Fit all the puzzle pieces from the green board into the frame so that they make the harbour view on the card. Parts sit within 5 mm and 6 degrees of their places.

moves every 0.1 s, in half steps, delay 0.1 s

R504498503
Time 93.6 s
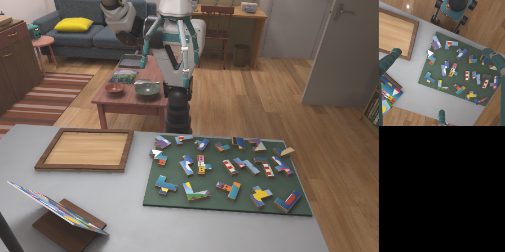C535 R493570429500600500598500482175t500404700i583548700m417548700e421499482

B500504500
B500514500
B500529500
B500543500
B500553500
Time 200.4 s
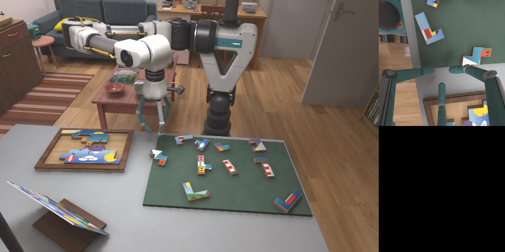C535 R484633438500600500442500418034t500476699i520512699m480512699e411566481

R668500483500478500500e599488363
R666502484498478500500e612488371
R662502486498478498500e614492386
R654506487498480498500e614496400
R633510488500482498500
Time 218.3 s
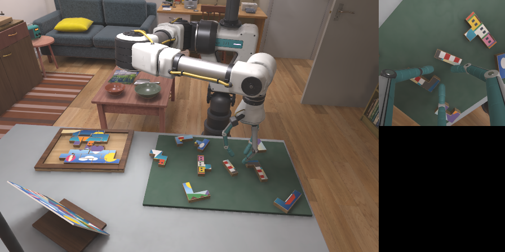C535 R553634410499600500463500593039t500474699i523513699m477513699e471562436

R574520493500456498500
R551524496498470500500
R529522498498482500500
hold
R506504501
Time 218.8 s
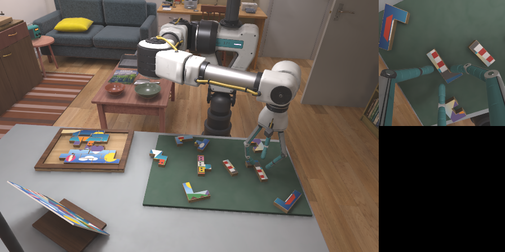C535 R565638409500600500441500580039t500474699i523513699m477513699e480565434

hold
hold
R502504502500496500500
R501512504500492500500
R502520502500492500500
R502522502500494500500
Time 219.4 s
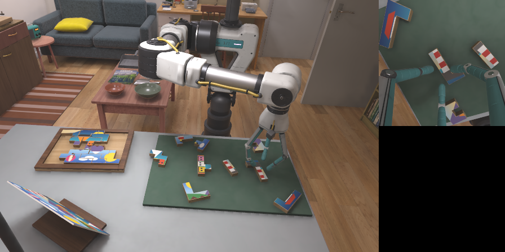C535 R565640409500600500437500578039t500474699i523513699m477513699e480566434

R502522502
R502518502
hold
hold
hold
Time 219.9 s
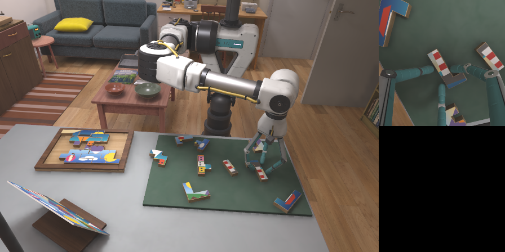C535 R565644409500600500436500577039t500474699i523513699m477513699e480568434

Rt500502500i498499500m502499500
Rt500505500i496498500m504498500
Ri496498500m504498500
Rt500504500i496498500m504498500
Ri497498499m503498499
Rt500502499i497498499
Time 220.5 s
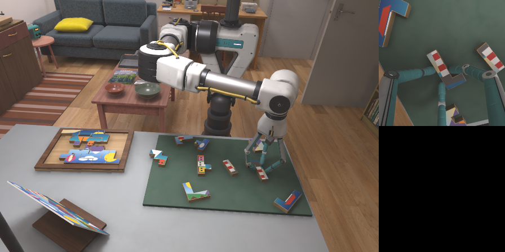C535 R565644409500600500436500577029t500480699i519511700m482510699e480568434

Rt500503499i496497499m503499499
hold
Rt500502500
Rt500501500m503500500
hold
Rm503501500
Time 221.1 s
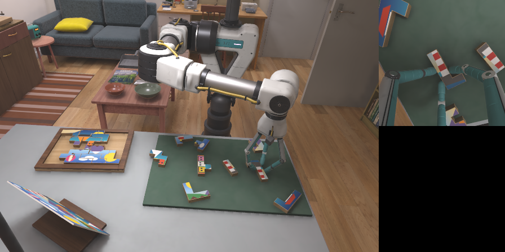C535 R565644409500600500436500577027t500481699i519511700m483509699e480568434

hold
R502496502
R502484502
R500466502
R490448502
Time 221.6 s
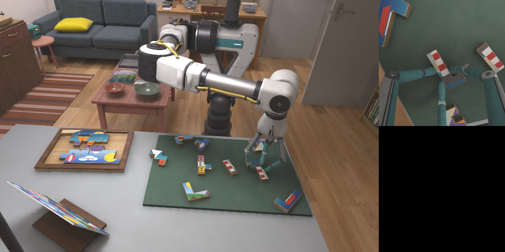C535 R565644409500600500436500577027t500481699i519511700m483510699e480568434

R473440506
R446446512500502500500
R419458516e418474522
R386470519500504500500
R361480526m502499499
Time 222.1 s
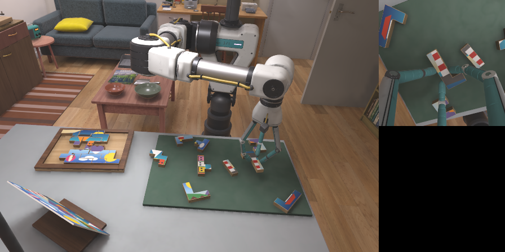C535 R558634410500600500436501577027t500481699i519511700m483510699e472562436

R344488529502504500500
R338492530502504502500
R336496530502506502500
R336496530
R336496530502504502500
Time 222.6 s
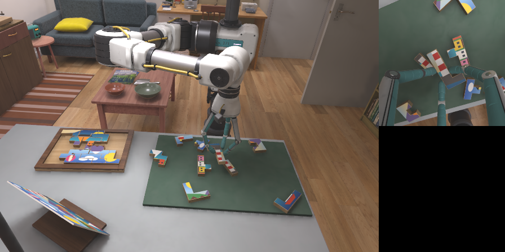C535 R528631415500600500439501579027t500481699i519511700m484509699e445562447

R336498530502504502500e374508609
R336498530500504500500
R336498530500504500500
R336498530500504502500
R336498530502506502500
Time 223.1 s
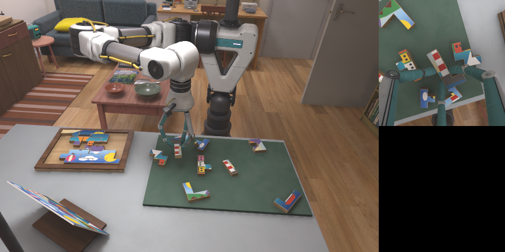C535 R494631420501600500441501581027t500481699i519511700m484509699e420564469

R336498530m502501500
R336498530502504502500e434514630
R336498530500504502500e444510629
R336498530500504502500
R336498530500506502500
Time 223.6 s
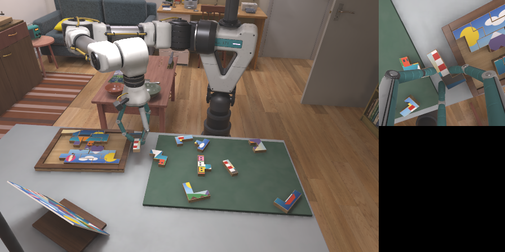C535 R458632426500600500444500583027t500481699i519511700m484509699e403567499

R336500530
R336502530500504502500
R336502530500504502500
R342504529500504502500
R350506528500504502500
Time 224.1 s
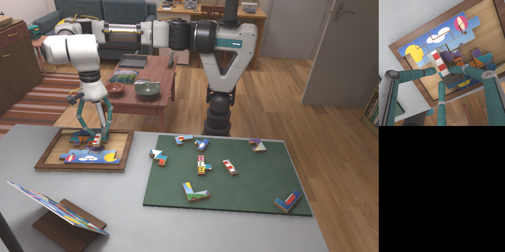C535 R424632432500600500446500584027t500481699i519511700m484509699e398571518

R369512525500504502500
R392516520
R423524515
R450530511500502502500
R473524506
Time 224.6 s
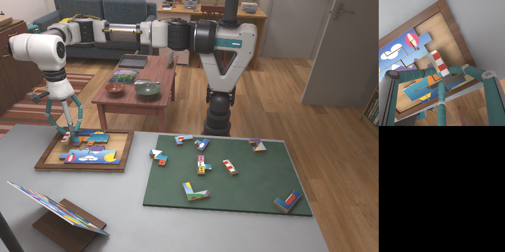C535 R402635435500600500448500585027t500481699i519511700m484509699e398572524

hold
hold
R502498502
hold
hold
hold
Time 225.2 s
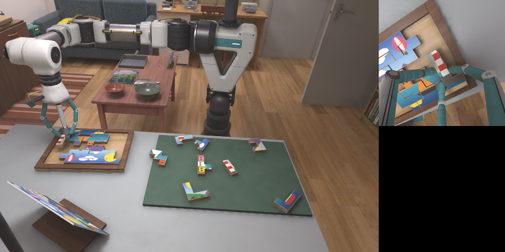C535 R398639436500600500449500586027t500481699i519511700m484509699e398573525

hold
R504496501
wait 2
R506500501
R506504503
R506508503
R504510503
R503506505
R503502505500500498500
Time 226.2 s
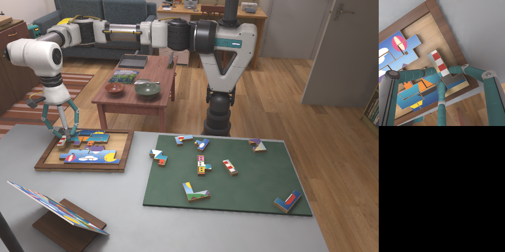C535 R399640436500600500449500586027t500481699i519511700m484509699e398573526

R500500502505500491500m502499500
R496502499511500483500
R494502497513500482500
R496502497513500484500i497498499e503498468
R498498498508500489500i499499500m501500500
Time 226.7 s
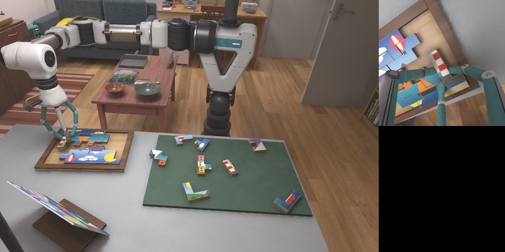C535 R399641436507600504449500586027t500481699i519511700m483509699e398573523

R500498500t500499500i501500500m500501500
Rt500498500i501501500m499501500
Rt500497500i502501500m498502500
Rt500497500i502501500m497502500
Rt500497500i502501500m496502500
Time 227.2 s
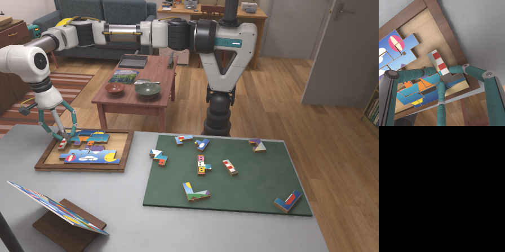C535 R398641436512599508449499586031t500478699i521512700m482510700e398573520

Ri500501500m497502500
hold
Rt500499500
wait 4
R502498502
hold
hold
R504484503t500498500i501500499m499501500
R506470503
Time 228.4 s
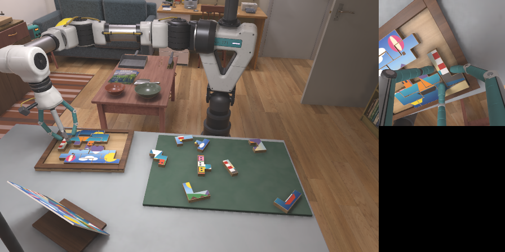C535 R398641436511599508449499586037t500475699i522513700m478512700e398573520

R518460503497498504500i501500500m499501500
R534458503495496505500
R564466504495492509500
R594472504493488509500
R629482503493482509500
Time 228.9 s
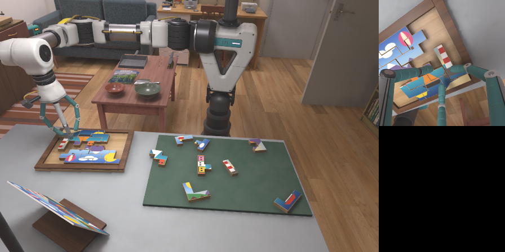C535 R402636436509599506447500585040t500473699i523513700m477513700e398572521

R655488505493480509500e499492492
R673492506493478509500
R679494505493476509500
R681496505495476505500
R681498507498476502500
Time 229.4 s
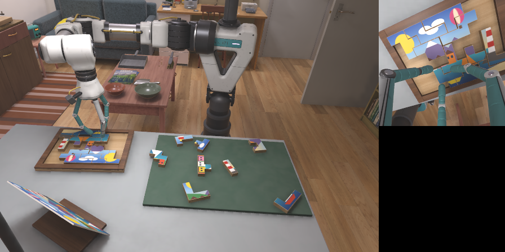C535 R431633436501600501436500577040t500473699i523513700m477513700e398570518

R681498505500476500500e520484406
R679498505500476498500
R679498505500476498500
R679500507500476498500
R681500505500476498500e563486366
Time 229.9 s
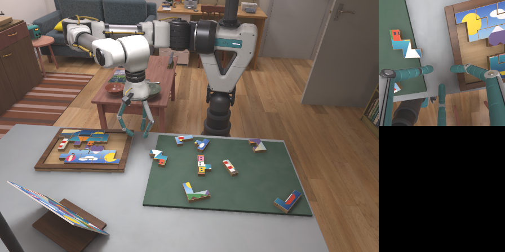C535 R470633437499600500423500564040t500473699i523513700m477513700e405567492

R679502505500476498500e575484364
R673502506500476500500
R665506507500478500500
R645510506500482498500
R619514504500486498500
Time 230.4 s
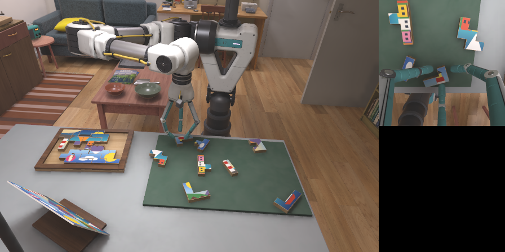C535 R504634437499600500414499551040t500473699i523513700m477513700e423564464

R586520505498488498500
R558524505
R532520503
hold
hold
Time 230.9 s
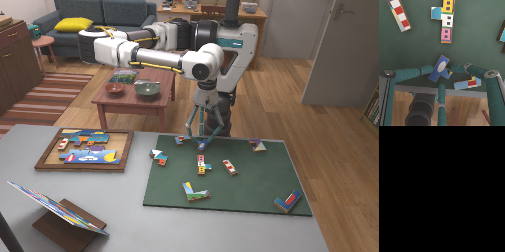C535 R518638438500600500411500545040t500473699i523513700m477513700e432565456

hold
hold
R504510503
R504522503e498508502
R504528503
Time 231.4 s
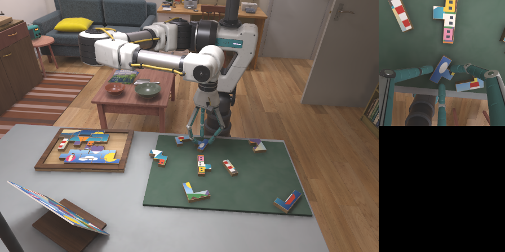C535 R518640438500600500411500545040t500473699i523513700m477513700e432566456

R502526500
hold
R502508502
hold
Rt500502500i497499500m503498500
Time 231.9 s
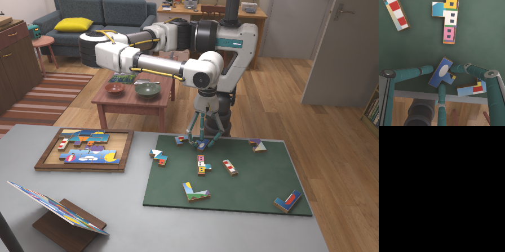C535 R518644438500600500411500545040t500473699i523513700m477513700e432567456

Rt500504500i495497500m504497500
Rt500504500m504497500
Rt500504500i496498500m504498500
Rt500500501i499499500m501500500
Rt500502500i496498499m503498499
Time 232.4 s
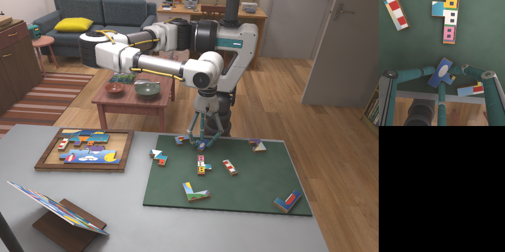C535 R518644438500600500411500545029t500477700i518511700m483510700e432567456

Rt500502499
Rt500504499i496497499m504498499
hold
hold
R502482500
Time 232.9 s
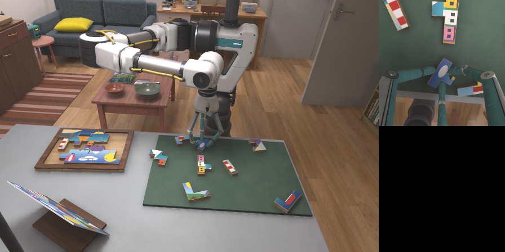C535 R518644438500600500411500545027t500478699i517510700m484510699e432567456

R500466500
R490448499500502500500
R476440496500506500500
R449444490500514500500
R421456484502520500500
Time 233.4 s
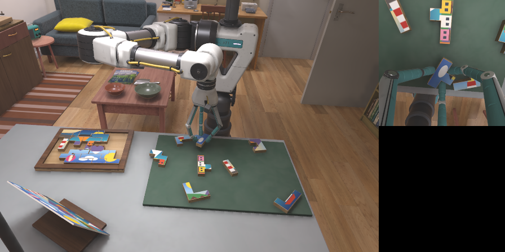C535 R515635437500600500412501548027t500478700i517510700m484510699e429564459

R390470475502528500500
R367480470500534500500e416504599
R351488468500540502500e415508609
R345492469500542502500e425508608
R343496468500542502500e433510607
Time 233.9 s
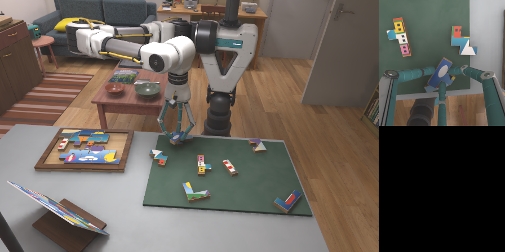C535 R489631431501600500425500567027t500478700i517510700m484510699e414564477

R343496466500540502500
R343496466500542502500m502497499
R343498466500542502500
R343498466500542502500
R343498466500542502500
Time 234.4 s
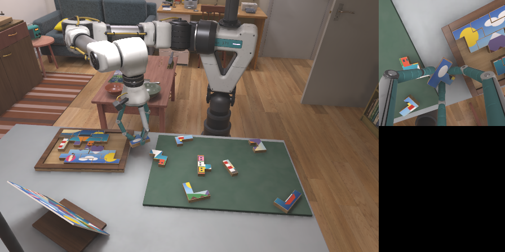C535 R458631424501600500447500585027t500478700i516510700m484509699e404567494

R343498468500540502500
R343500468500540502500e485504544
R341502466500540502500e492500529
R343502466500542502500
R347504467500540502500
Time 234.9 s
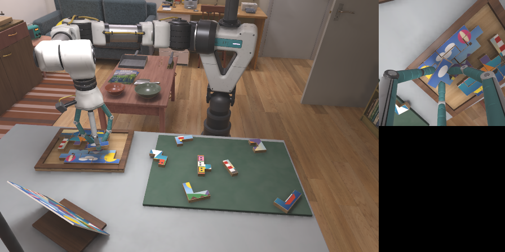C535 R426632416501600501473500596027t500478700i516510700m484509699e402568502

R357508470498538502500
R374512475498534502500
R398516481497528504500
R427524485499520504500
R453530491500514502500
